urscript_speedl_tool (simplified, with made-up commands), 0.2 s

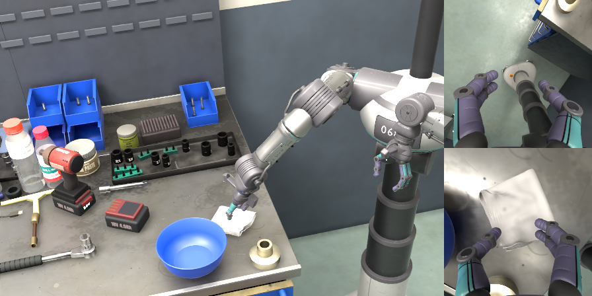R -25 935 1010, -25 94 22, 66 0 75, 38, tips 0 -25 96, 8 24 97, -8 24 97. L 313 753 891, -23 97 -12, -59 -5 80, 45, tips 0 29 96, 8 -27 97, -8 -28 97. Camera 985, -4 58 81, 100 7 0

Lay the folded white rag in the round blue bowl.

right: speedl(in_tool([0.021, 0.003, 0.015, 0.14, 0.22, -0.64]), a=5)
right: rq_move(139)
right: set_thumb([0.000, 0.000, 0.000])
right: set_index([0.000, 0.000, 0.000])
right: set_middle([0.000, 0.000, 0.000])
left: speedl(in_tool([0.000, 0.000, 0.000, 0.00, 0.00, 0.00]), a=5)
left: rq_move(116)
left: set_thumb([0.000, 0.000, 0.000])
left: set_index([0.000, 0.000, 0.000])
left: set_middle([0.000, 0.000, 0.000])
